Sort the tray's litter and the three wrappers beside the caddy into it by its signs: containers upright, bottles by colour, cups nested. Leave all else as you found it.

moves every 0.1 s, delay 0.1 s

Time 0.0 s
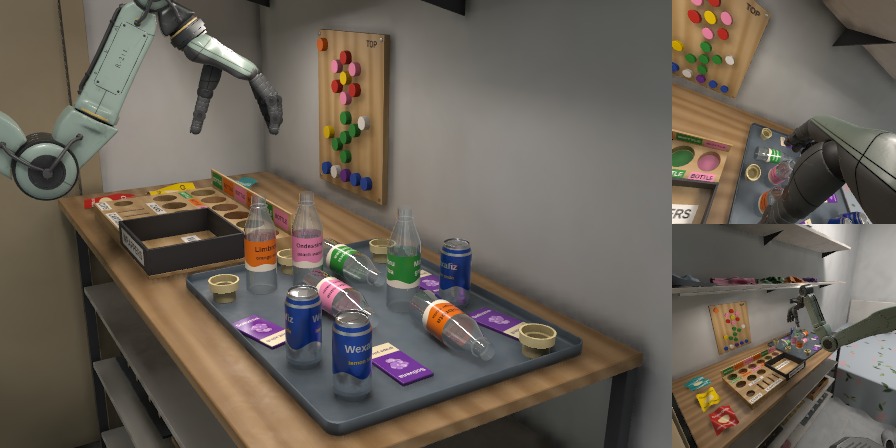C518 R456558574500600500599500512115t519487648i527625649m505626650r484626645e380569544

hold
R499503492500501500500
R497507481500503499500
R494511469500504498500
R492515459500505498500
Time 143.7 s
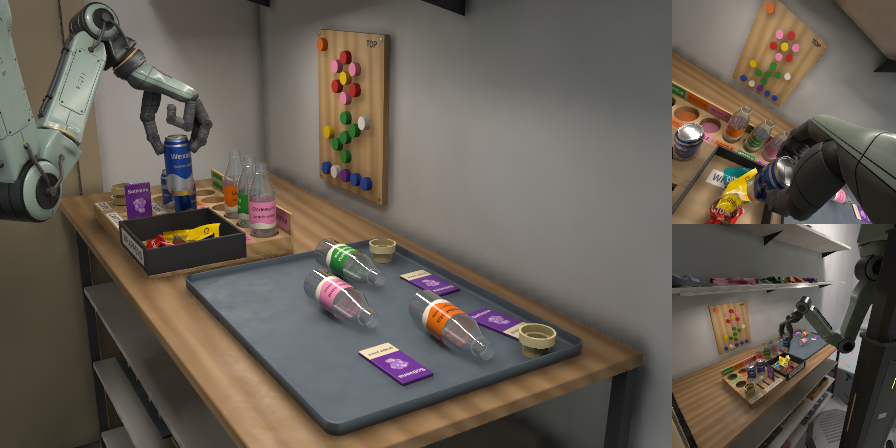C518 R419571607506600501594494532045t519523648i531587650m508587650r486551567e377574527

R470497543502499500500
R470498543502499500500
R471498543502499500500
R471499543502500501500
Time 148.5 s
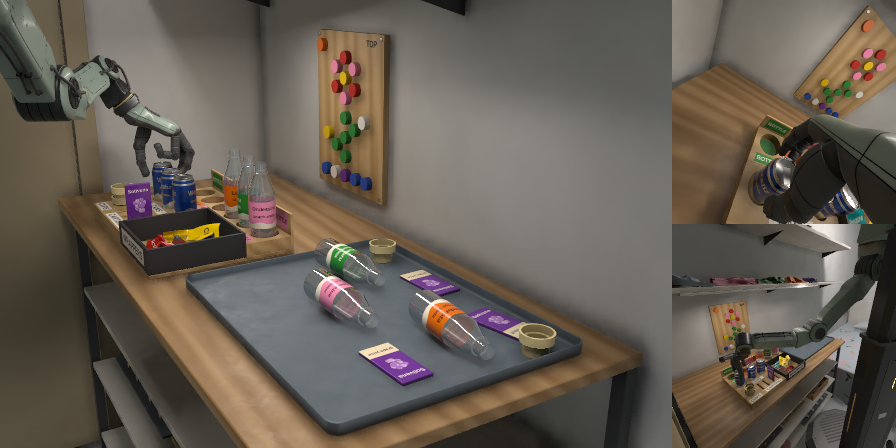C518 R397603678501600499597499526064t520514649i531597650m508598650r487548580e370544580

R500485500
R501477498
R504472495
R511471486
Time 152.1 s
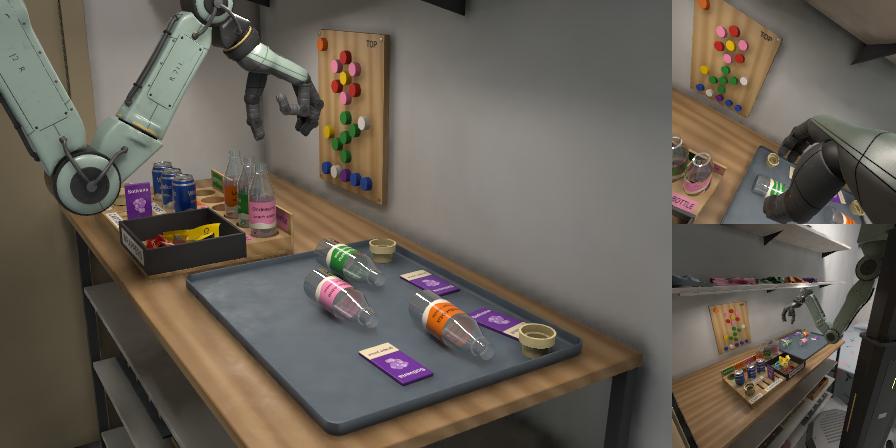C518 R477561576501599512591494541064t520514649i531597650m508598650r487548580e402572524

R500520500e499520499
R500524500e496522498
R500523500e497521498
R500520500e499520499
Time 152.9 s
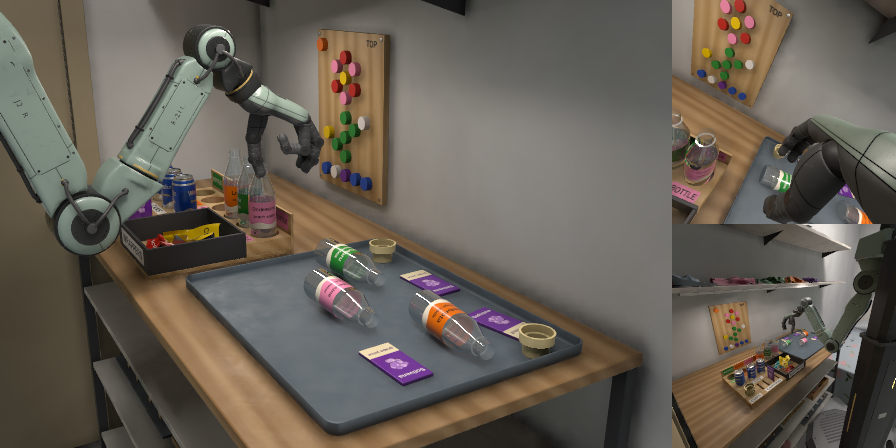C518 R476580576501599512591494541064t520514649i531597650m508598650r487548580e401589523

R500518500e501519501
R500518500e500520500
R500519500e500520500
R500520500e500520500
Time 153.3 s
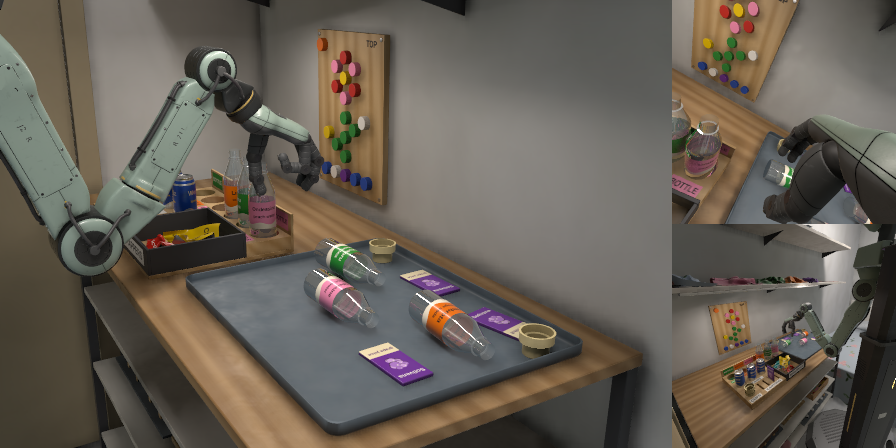C518 R476589577501599512591494541064t520514649i531597650m508598650r487548580e401598524

R500520500e499520500
R500518500e500519500
R500518500e500519500
R500518500e500519500
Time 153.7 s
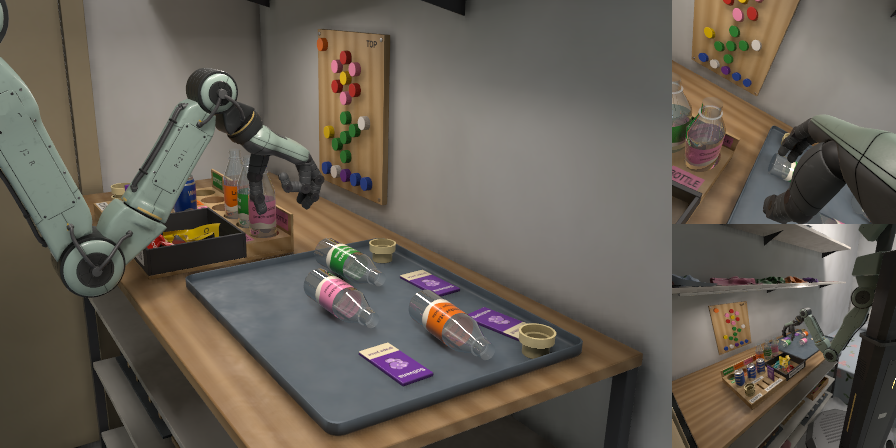C518 R476596577501599512591494541064t520514649i531597650m508598650r487548580e401607524

R500518500e500519500
R500515500e502518501
R500510500e504515503
hold
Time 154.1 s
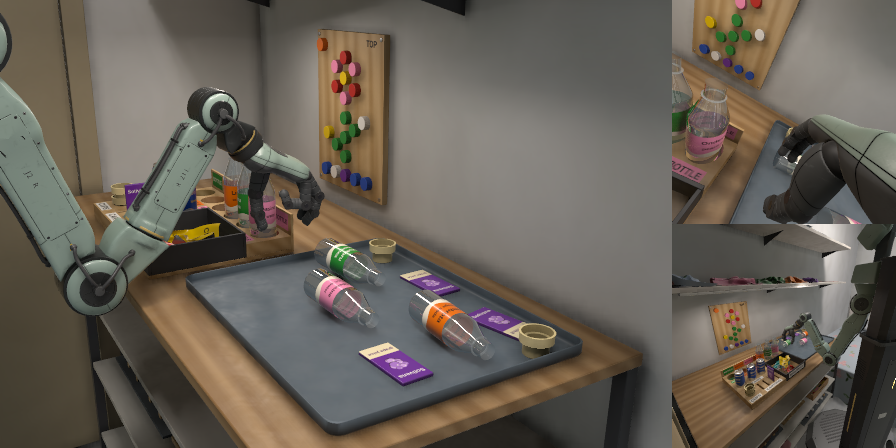C518 R476604577501599512591494541064t520514649i531597650m508598650r487548580e402614524

hold
R500500499
hold
hold
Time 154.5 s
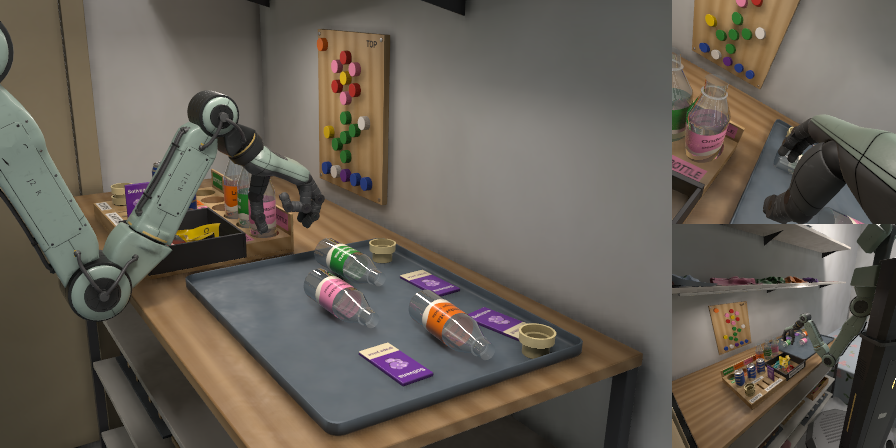C518 R477604576501599512591494541064t520514649i531597650m508598650r487548580e403614524

R511501491500500499500t500499500i500502500m500501500
R522501482499501499500t500498500m500502500
R532500473499501499500i500502500
R538500468
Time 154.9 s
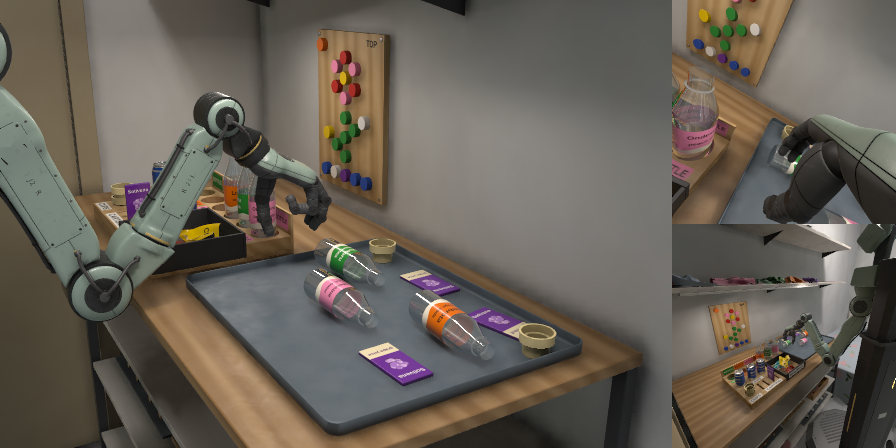C518 R483604571502599511591494540067t520513649i531599650m508599650r487548580e407614522

R540500466499501498500
R540500465
R540500465499501498500
R540500465499501498500
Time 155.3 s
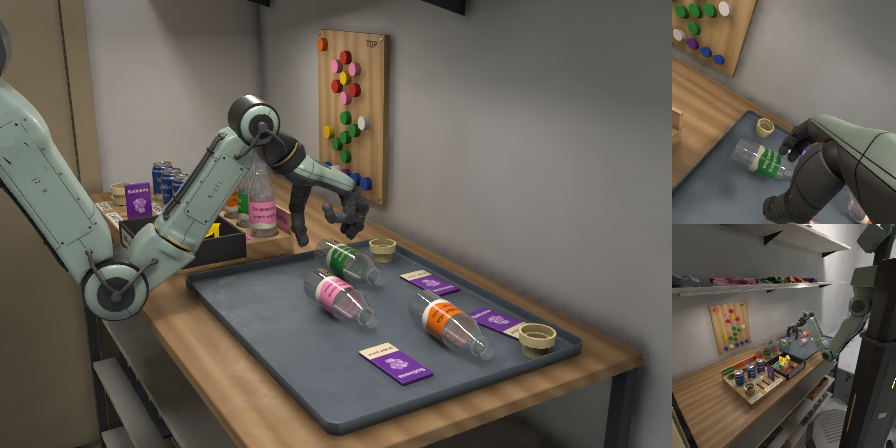C518 R503604554504599510592493540068t520513649i531599650m508600650r487548580e416610517

R540500466499501498500
R539500466499501498500
R540500465499501498500
R540500465499500497500
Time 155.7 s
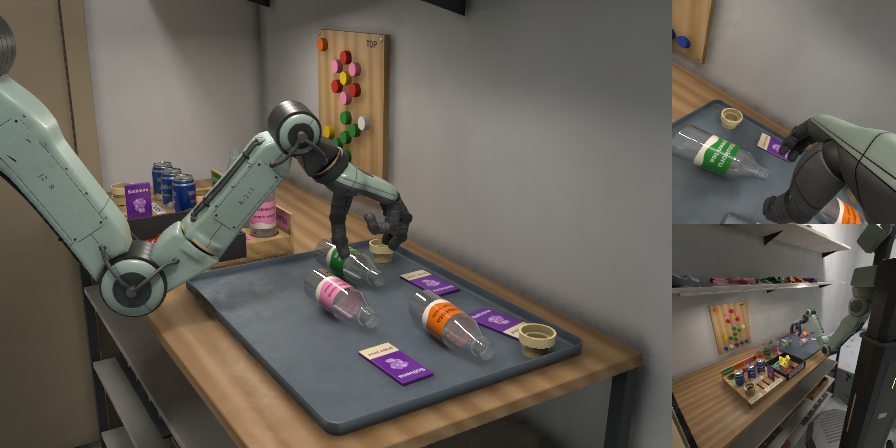C518 R519604540505599509592492539068t520513649i531599650m508600650r487548580e427605511

R539500466
R539501466499501498500
R540501466499501498500
R540501466499501497500
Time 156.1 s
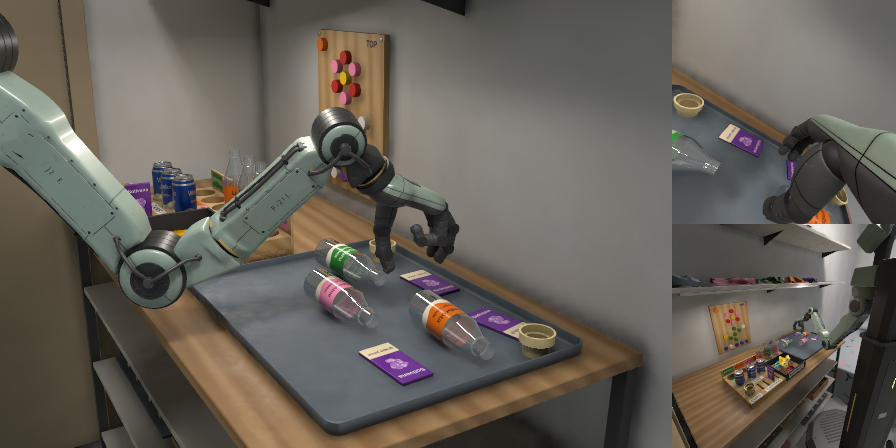C518 R537605525507599508592490539068t520513649i531599650m508600650r487548580e437598504

R540500466
R540501465499501497500
R540502466
R539504467499500497500
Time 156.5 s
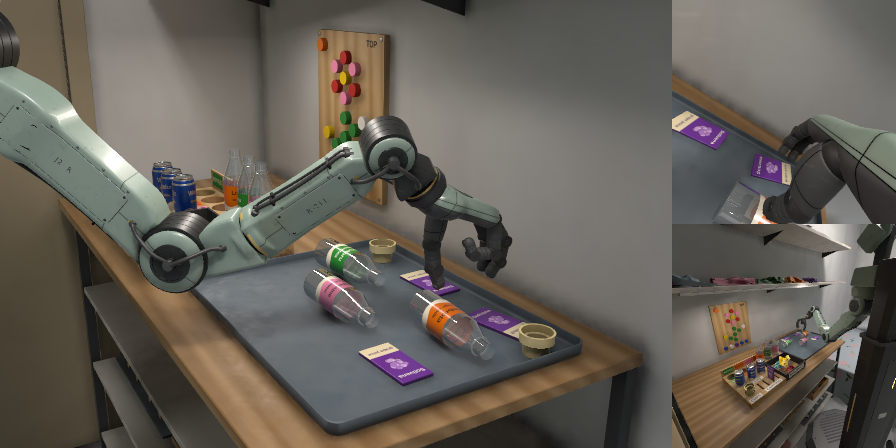C518 R555605509510599507592488538068t520513649i531599650m508600650r487548580e448587497

R537507469
R534510471499501497500
R527511477
R520513483499501498500
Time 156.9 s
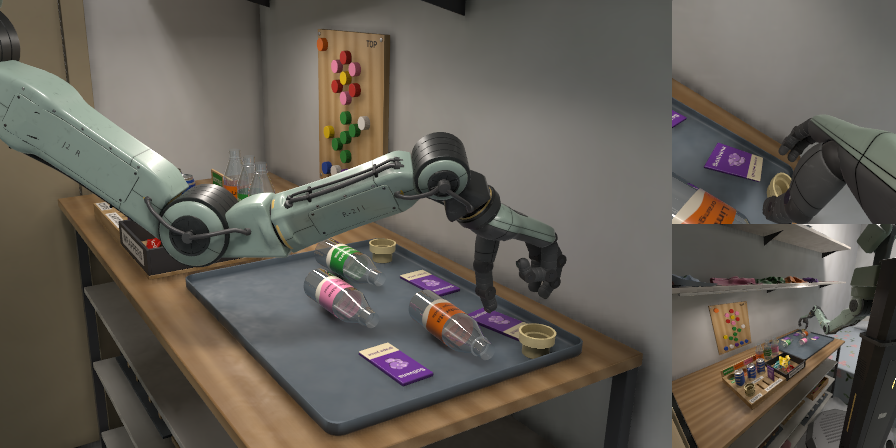C518 R571609495512599506591486538068t520513649i531599650m508600650r487548580e457574490

R511510491499501498500
R504505498
R501501501
hold
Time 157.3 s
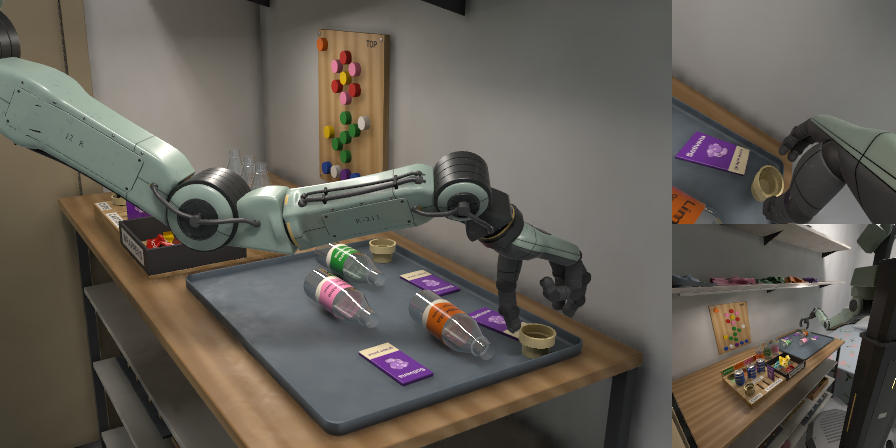C518 R575612491514599505592485538068t520513649i531599650m508600650r487548580e458572489

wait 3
R500500501
hold
hold
R500505501
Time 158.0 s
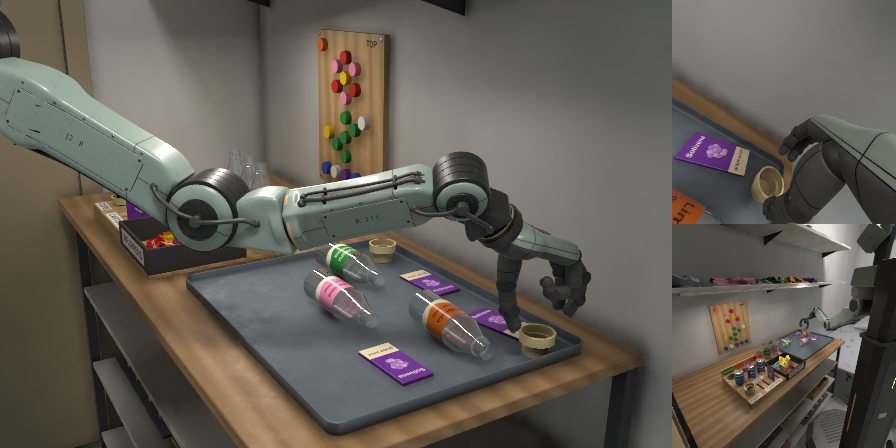C518 R575612492514599505591485537068t520513649i531599650m508600650r487548580e458572489

R500511501501500500500t500502500i500498500m500498500
R500514501t500505500i500495500m500495500
R501513500m500495500
R500513500t500505500i500495500m500494500
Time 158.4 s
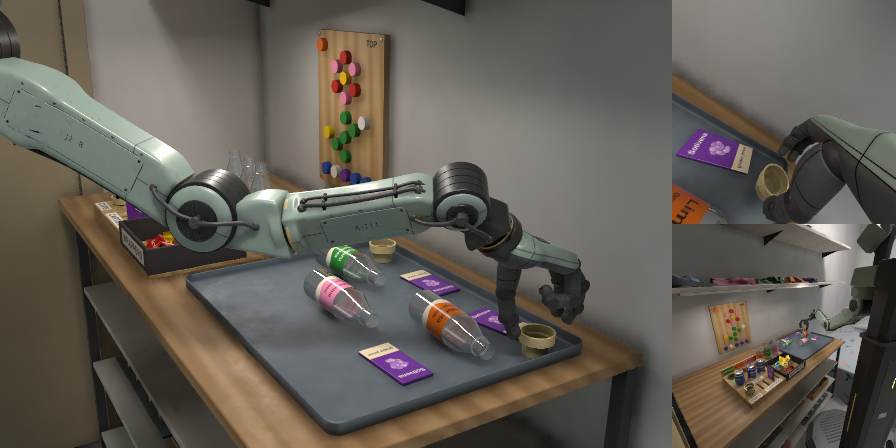C518 R576618492514599506592485537060t520516649i531595650m508596650r487548580e458573489

R500511500t500504500i500495500m500494500
R500507500t500504500i500495500m500494500
Rt500504500i500495500m500494500
Rt500504500i500495500m500494500
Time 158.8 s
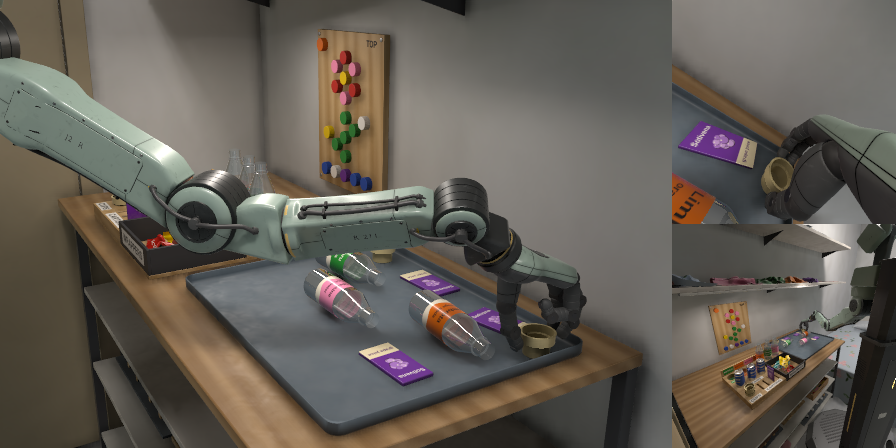C518 R576621492514599506591485537050t520520649i531590650m508589650r487548580e457573489

Rt500499500i500495500m500498500
Rt500501500i499500500m500499499
Rt500506499i499500500m500498499r500500499
Rt500511499i499499500m500496499r500500497
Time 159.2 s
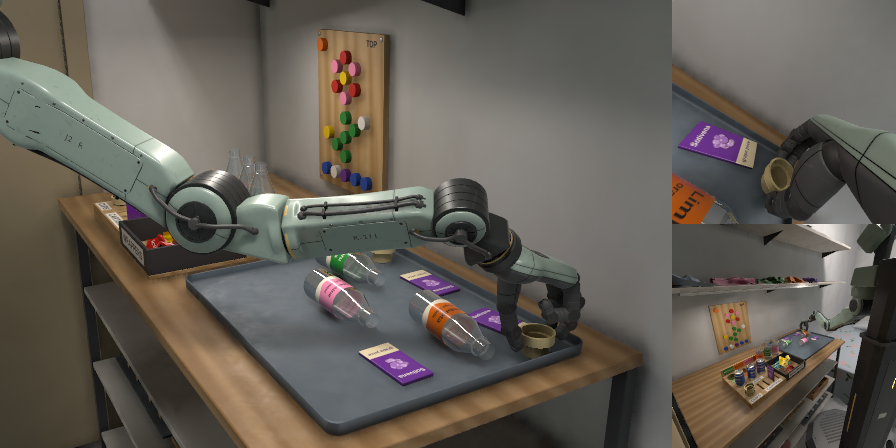C518 R576621492514599506591485537048t520520649i530588650m508587650r487548580e457573489

Rt500512498i500496499m500495498r500500496
Rt500510499i500495499
Rt500510499i500494499m500493499r500500496
R499500499
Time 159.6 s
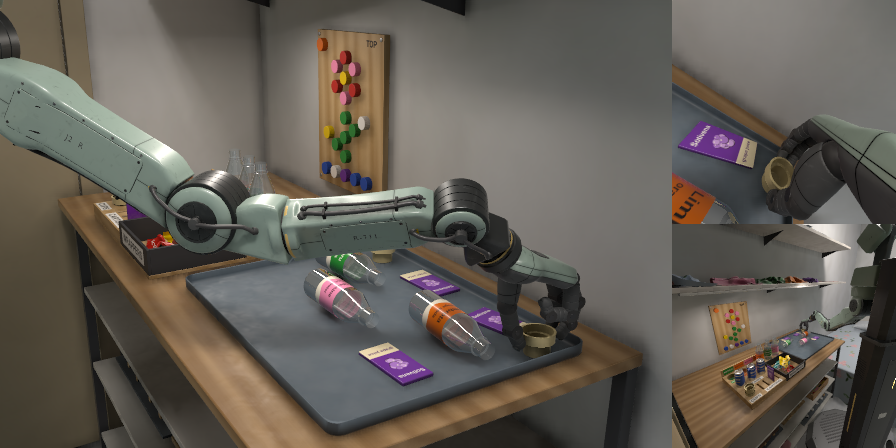C518 R576621492514599506591485537045t520523649i531587650m508587649r487548576e457573489

Rr500500497
Rr500501497
hold
Rt501511498r500501497
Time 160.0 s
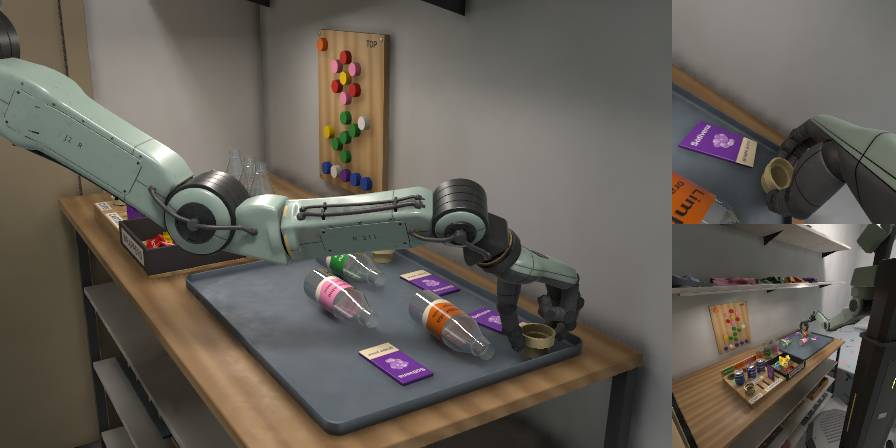C518 R575621492514599506591485537045t519522649i531586650m508586650r487549572e457573489

hold
R500495500r500501497
R500487500
R495480504
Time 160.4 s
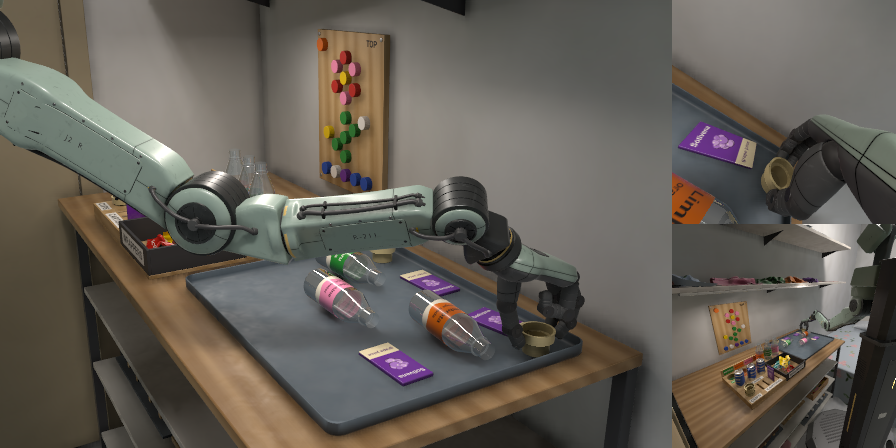C518 R575618492514599506591485537045t520523649i531587650m508586650r487550568e457573489

R486475511500498500500r500502499
R478475517501497499500
R473479523502496499500
R468484527502495500500
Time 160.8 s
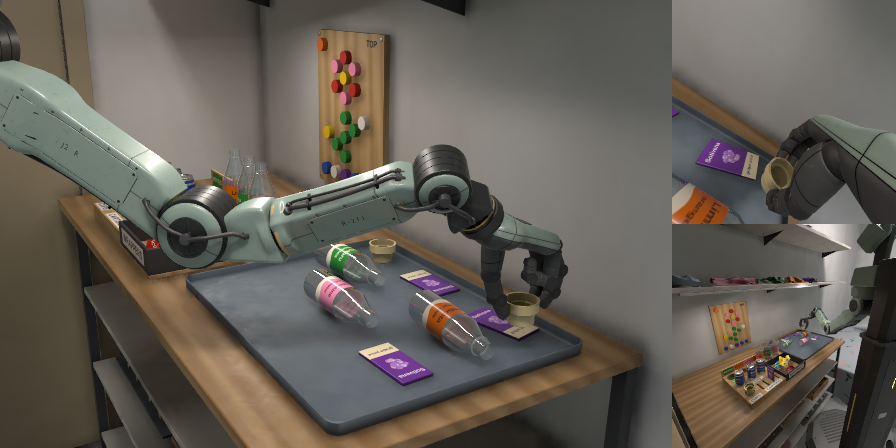C518 R565607500516598508589482541045t520523649i531587650m508586650r486552567e452582492

R464486529501495500500
R461488531501495499500
R459490533502494500500
R459492533502494500500
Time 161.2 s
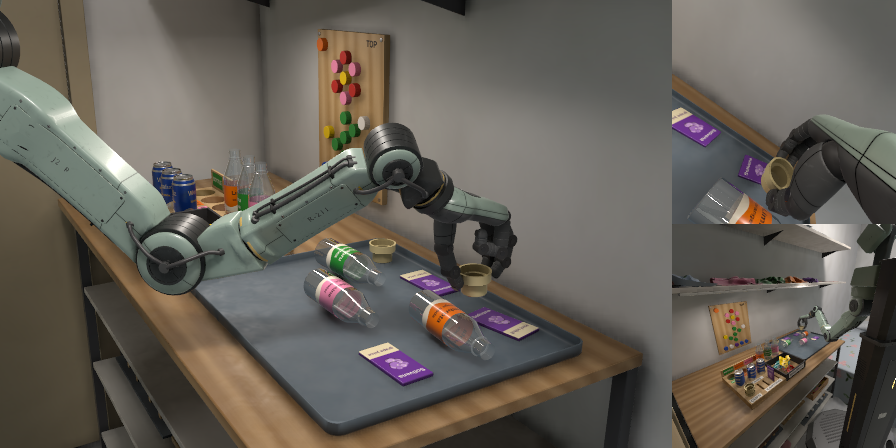C518 R547601514517598511586480548045t520523649i531587650m508586650r486552567e442593497

R459494532502494500500
R458496532502494500500
R458497532502494500500
R458497532502494500500
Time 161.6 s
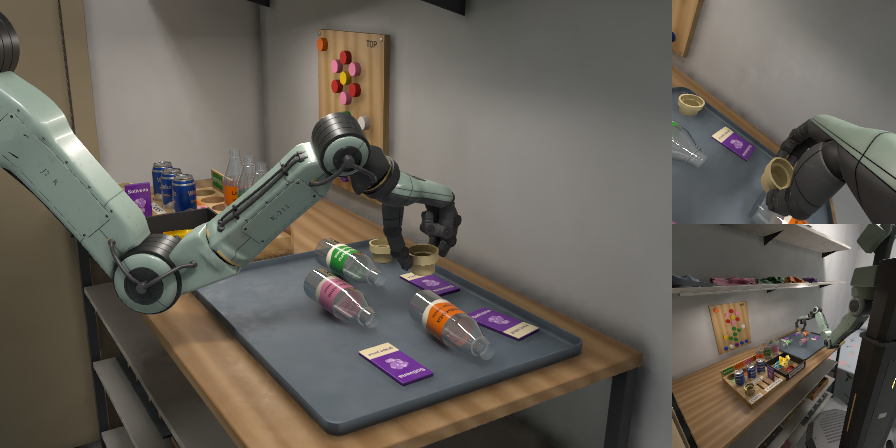C518 R531600526518597514582477553045t520523649i531587650m508586650r486552567e431603502

R458498532501494500500
R458499533501494500500
R458498533502494500500
R458498532502494500500
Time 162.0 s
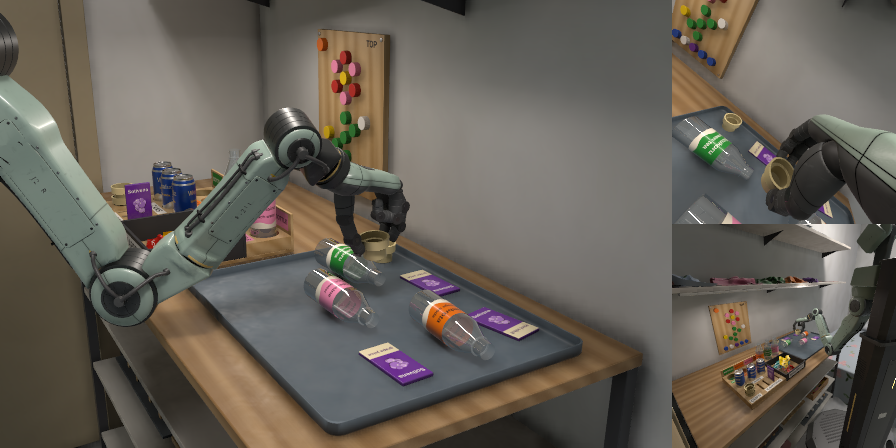C518 R513599541518597517577475559045t520523649i531587650m508586650r486552567e419609507

R458498532501494501500
R458498533501493501500
R458498534501493501500
R458499533501493501500
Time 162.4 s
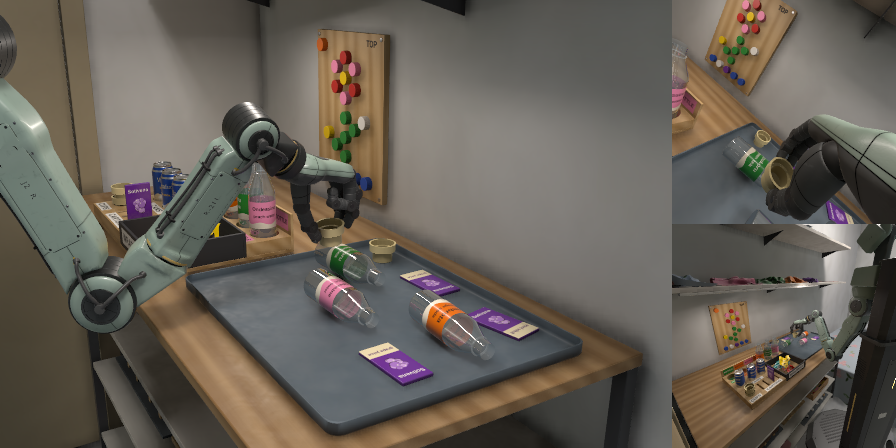C518 R491597557516597520570474567045t520523649i531587650m508586650r486552567e409614512

R459498533501493501500
R459497533501493501500
R460497534500494501500
R459497534500494502500
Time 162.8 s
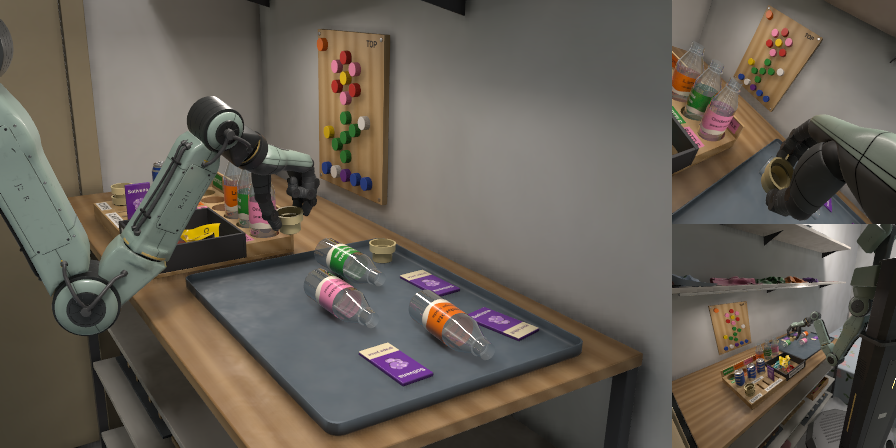C518 R475596569514597521565475572045t520523649i531587650m508586650r486552567e401616516

R460497533500493502500
R460497533500493502500
R460496534500493502500
R461495535500493501500
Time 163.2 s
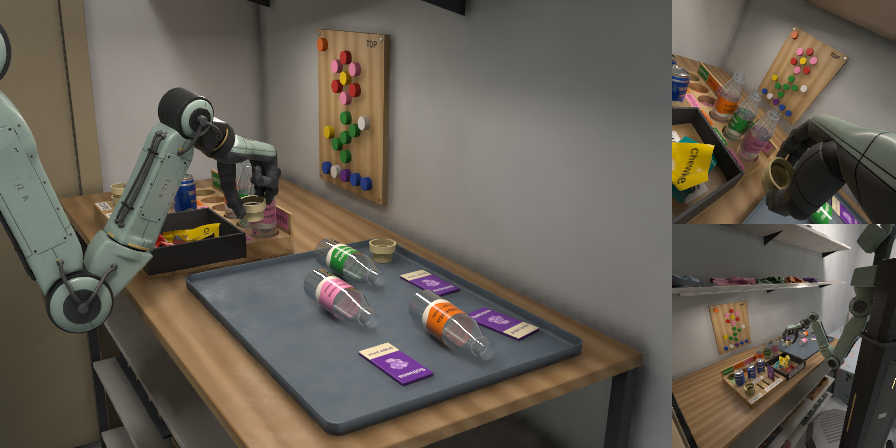C518 R455595586510597522557477579045t520523649i531587650m508586650r486552567e396617520

R462495535499494502500
R463494536499495502500
R464493537500495501500
R464493537500495501500
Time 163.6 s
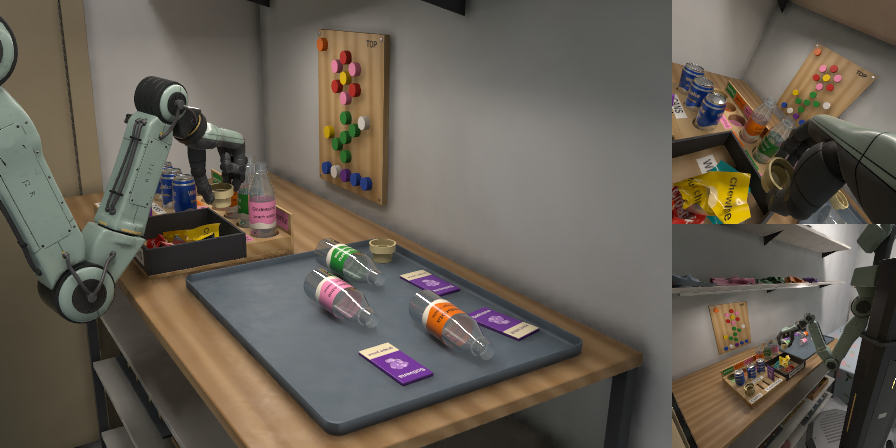C518 R438592602507598521551479584045t520523649i531587650m508586650r486552567e394616528

R464492537499495501500
R464492538499496501500
R464492538499497501500
R464493538499497500500
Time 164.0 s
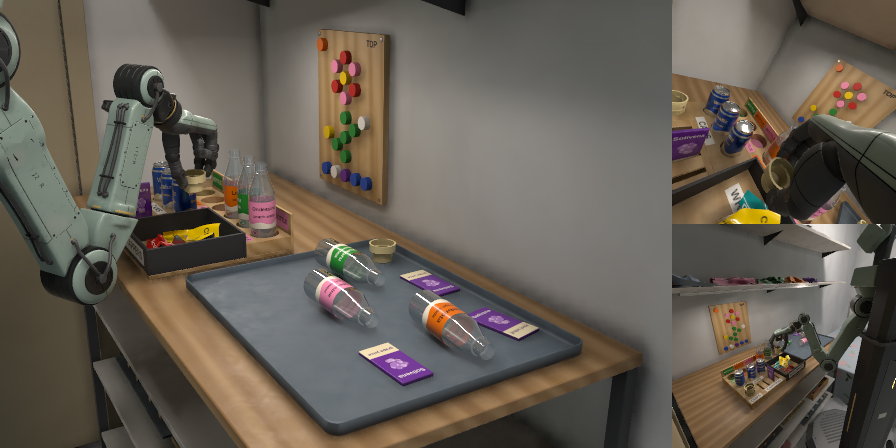C518 R424589617505598519547481586045t520523649i531587650m508586650r486552567e391613540

R464494537500497500500
R464494537500497500500
R464496538499497500500
R464499538499497500500
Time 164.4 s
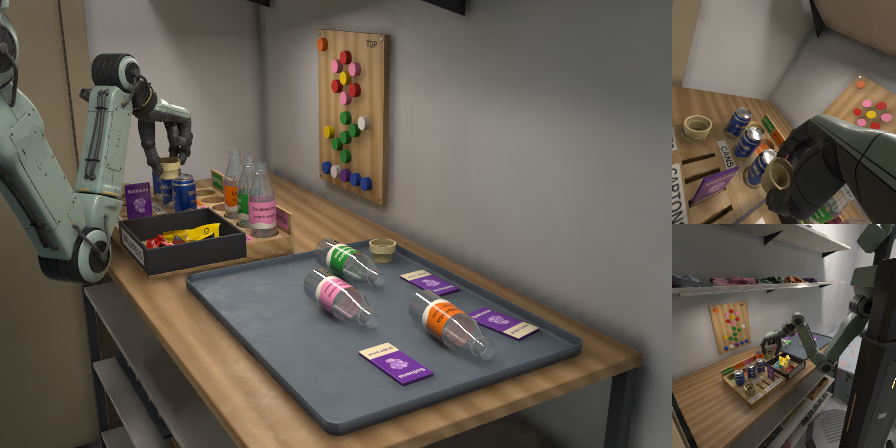C518 R406587636504599517542483589045t520523649i531587650m508586650r486552567e385609552

R464503537499498500500
R464506536499498499500
R463510535
R463514535500499499500
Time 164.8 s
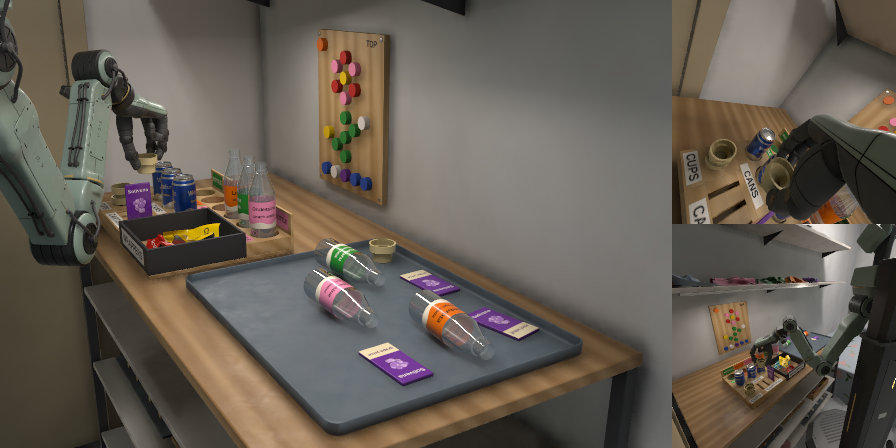C518 R391590650505599515540485590045t520523649i531587650m508586650r486552567e377605560

R465517534500498499500
R467520531
R474519524500499500500
R482516516
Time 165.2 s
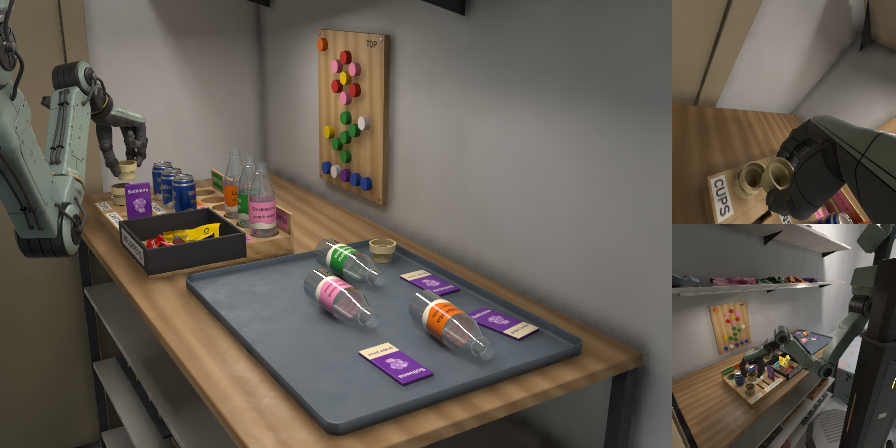C518 R376598664506599513538486591045t520523649i531587650m508586650r486552567e369603563

R491510508
hold
hold
R501500500500500500500
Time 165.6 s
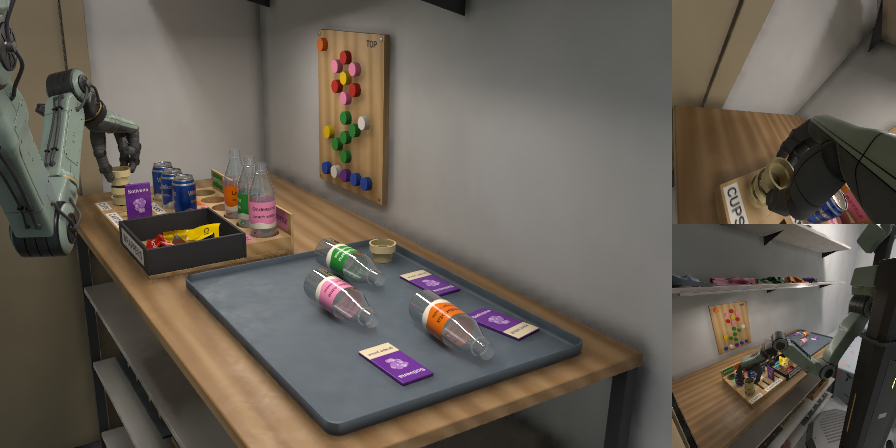C518 R374600666506599514538485591045t520523649i531587650m508586650r486552567e368603563

hold
hold
R501502500
R501504501501500500500
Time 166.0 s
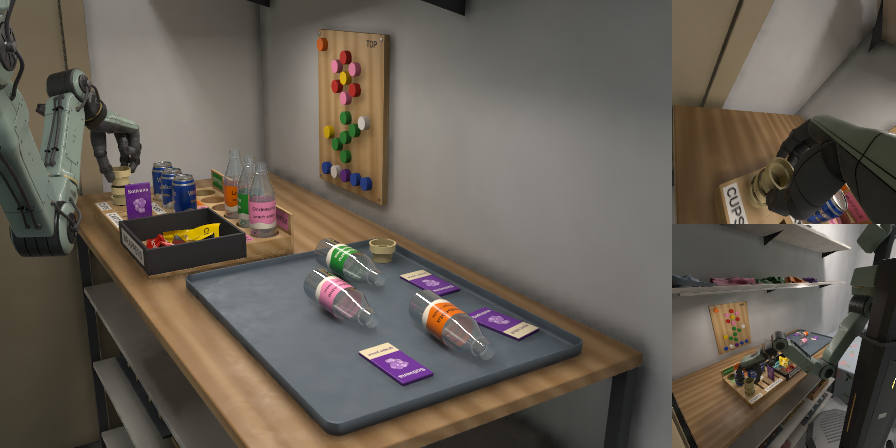C518 R374601666506599514538485591045t520523649i531587650m508586650r486552567e368603563

R501508501
R500510501
R500507500
hold
